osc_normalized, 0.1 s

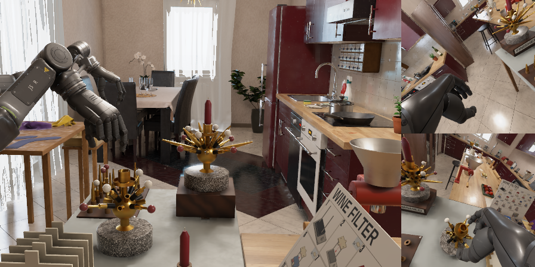R 440 -287 1161, 10 20 -97, 83 -56 -3, 44, tips 15 7 124, 15 87 125, 6 44 75, -10 40 66, -22 39 59. L 490 333 1183, 9 -2 -100, -98 18 -9, 26, tips 15 -26 125, 21 -67 125, 4 -67 125, -12 -67 122, -28 -70 109. Base. Camera 397 -1275 1391, 26 94 -20, 96 -26 2

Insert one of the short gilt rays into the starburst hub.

[0.016, 0.075, 0.000, 0.034, 0.041, 0.047, 0.45, -0.001, 0.019, 0.000, 0.000, -0.027, 0.000, 0.000, 0.000, 0.000, 0.000, 0.000, 0.000, 0.000, 0.000, 0.000, 0.000, 0.000, 0.000, 0.000, 0.000, 0.000, 0.47, 0.000, 0.000, 0.000, 0.000, 0.000, 0.000, 0.000, 0.000, 0.000, 0.000, 0.000, 0.000, 0.000, 0.000, 0.000, 0.000, 0.000, 0.000]
